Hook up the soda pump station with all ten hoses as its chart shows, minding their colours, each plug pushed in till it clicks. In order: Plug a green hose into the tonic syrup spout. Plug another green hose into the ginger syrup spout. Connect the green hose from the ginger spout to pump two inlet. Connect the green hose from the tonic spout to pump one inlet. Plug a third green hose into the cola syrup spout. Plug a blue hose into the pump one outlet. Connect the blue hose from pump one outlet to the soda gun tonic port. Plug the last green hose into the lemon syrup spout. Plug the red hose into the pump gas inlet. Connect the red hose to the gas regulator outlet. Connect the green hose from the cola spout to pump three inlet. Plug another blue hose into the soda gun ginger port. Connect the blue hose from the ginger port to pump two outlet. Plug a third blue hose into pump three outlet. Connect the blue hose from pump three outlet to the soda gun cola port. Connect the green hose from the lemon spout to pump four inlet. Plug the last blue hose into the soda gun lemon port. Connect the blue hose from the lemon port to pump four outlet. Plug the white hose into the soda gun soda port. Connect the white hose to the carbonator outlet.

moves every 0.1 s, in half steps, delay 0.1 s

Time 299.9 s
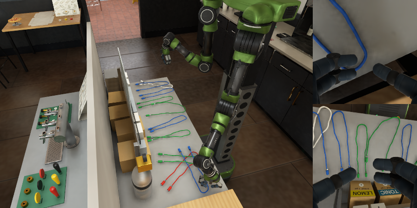C542 R518721623505598482542482411023t500479629i512520630m488520631e593703587 L574801393500600500593500464020t500519630i512482631m488482631e599700461

L502530501t500497498i500502499m500502499
L503528500t500501500i500500501m500500501
L504524501t500500501i500500501m500501500
L502520501t500501501
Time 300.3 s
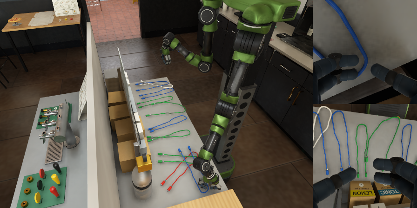C542 R518721623505598482542482411023t500479629i512520630m488520631e593703587 L574807393500600500593500464018t500518629i512483631m488483631e595697455

L502518504
hold
L502504501
hold
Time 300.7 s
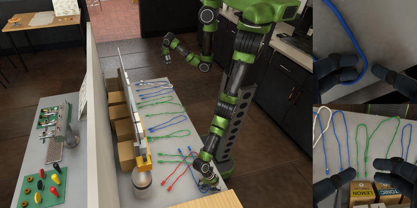C542 R518721623505598482542482411023t500479629i512520630m488520631e593703587 L575809393500600500593500464017t500518629i512483631m488484630e594696453

Lt500497500i500505499m500504500
Lt500496501
Lt500496501i500505500m500505500
Lt500496501i500505500m500505500
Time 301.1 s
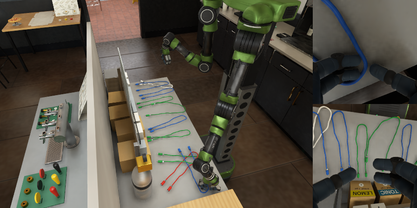C542 R518721623505598482542482411023t500479629i512520630m488520631e593703587 L575809393500600500593500464009t500514629i512487630m488487630e594696453

Lt500496501i500505500m500505500
Lt500496501i500505500m500505500
Lt500496501i500505500m500505500
Lt500499500i500506500m500506500
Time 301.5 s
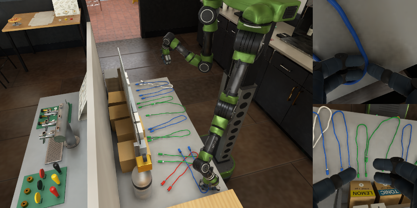C542 R518721623505598482542482411023t500479629i512520630m488520631e593703587 L575809393500600500593500464003t500511630i512491632m488491631e594696453

Li500506499m500506499
Li500507499m500504499
Lt500498499i500503498m500502498
Lt500494497i500504497m500504497
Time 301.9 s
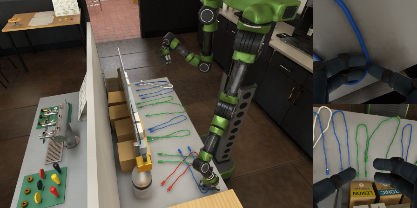C542 R518721623505598482542482411023t500479629i512520630m488520631e593703587 L574809393500600500593500464001t500512630i512494632m488493632e594696453

Lt500491495i500506495m500507496
Lt500490494i500507495m500508495
Lt500491495m500507496
hold
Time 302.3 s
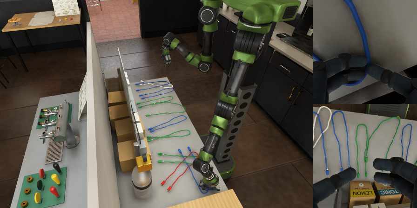C542 R518721623505598482542482411023t500479629i512520630m488520631e593703587 L574809393500600500593500464000t500510629i512495630m488494631e594696453

hold
hold
L502492501
L502482501
L502472501
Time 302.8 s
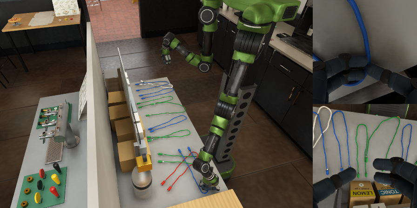C542 R518721623505598482542482411023t500479629i512520630m488520631e593703587 L574808393500600500593500464000t500510629i512495630m488494631e595697454

L499462504
L488440516499502502500
L474418530498502503500
L463402542498504503500
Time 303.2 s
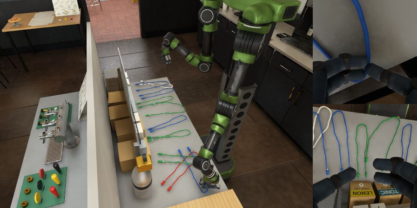C542 R518721623505598483542482411023t500479629i512520630m488520631e593703587 L573800394500600500593500464000t500510628i512495630m488494631e600700463

L459396547498504503500
L455392549498504503500
L455392549496504505500
L455392549496504505500
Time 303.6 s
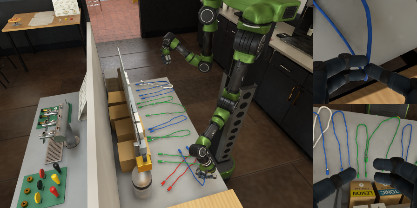C542 R518721623505598482542482411023t500479629i512520630m488520631e593703587 L565782402498600497592501462000t500509628i512495631m488495631e605703474

L455392549498504503500
L455392549499504504500
L455392549496506505500
L456390547489510504500
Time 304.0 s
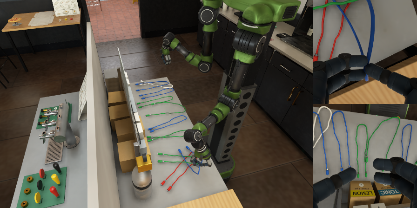C542 R518721623505598482542482411023t500479629i512520630m488520631e593703587 L558765409496600495591502459000t500509628i512495631m488495631e607703477

L456390547482518504500
L458390548474524505500
L459390549468530506500
L461388548465532506500
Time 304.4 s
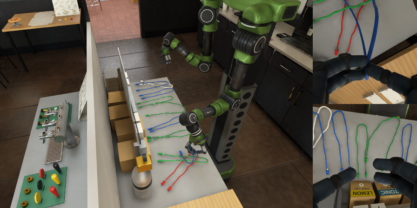C542 R518721623505598482542482411023t500479629i512520630m488520631e593703587 L548743418491598483586499449000t500509628i512495631m488495631e611703482

L461388548467532507500
L460388545467530507500
L460390545468528508500
L460390545468526508500
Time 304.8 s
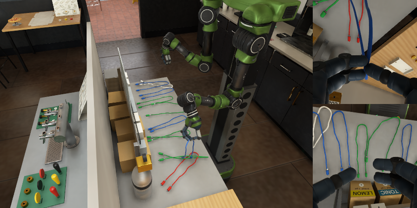C542 R518721623505598482542482411023t500479629i512520630m488520631e593703587 L541723426483592465575489435000t500509628i512495631m488495631e613703483

L460392542470524510500
L457398530473518515500
L457408510479510521500
L458436473493490535500
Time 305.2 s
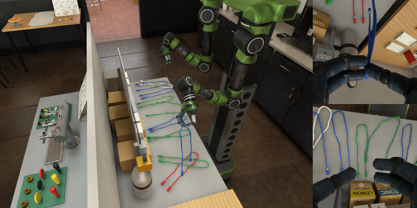C542 R518721623505598482542482411023t500479629i512520630m488520631e593703587 L532703432471583452567481428000t500509628i512495631m488495631e610703483

L462464441506472545500
L471486422515462547500
L483494424514466541500
L492496448508478526500
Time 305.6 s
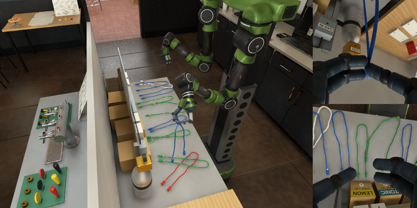C542 R518721623505598482542482411023t500479629i512520630m488520631e593703587 L525697422459575448580501439000t500509628i512495631m488495631e603703480

hold
L504498495
hold
hold
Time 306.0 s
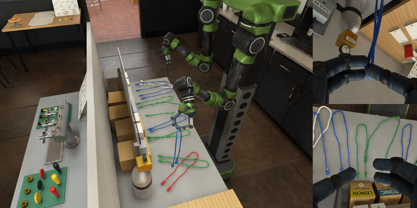C542 R518721623505598482542482411023t500479629i512520630m488520631e593703587 L524697417457573447583509445000t500509628i512495630m488495631e602703479

hold
hold
hold
hold
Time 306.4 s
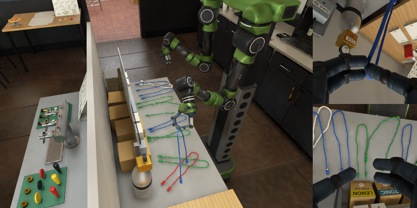C542 R518721623505598482542482411023t500479629i512520630m488520631e593703587 L524697417457573446583509445000t500509628i512495630m488495631e602703479

hold
hold
hold
hold
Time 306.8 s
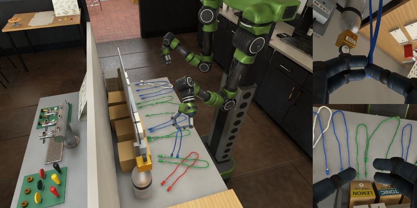C542 R518721623505598482542482411023t500479629i512520630m488520631e593703587 L524697417457573447583509445000t500509628i512495630m488495631e602703479

hold
hold
hold
hold
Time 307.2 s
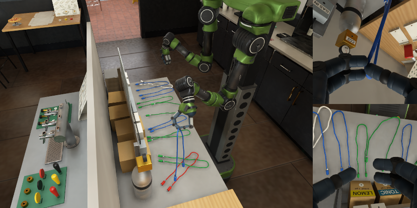C542 R518721623505598482542482411023t500479629i512520630m488520631e593703587 L524697417457573447583509445000t500509628i512495630m488495631e602703479

hold
hold
hold
hold
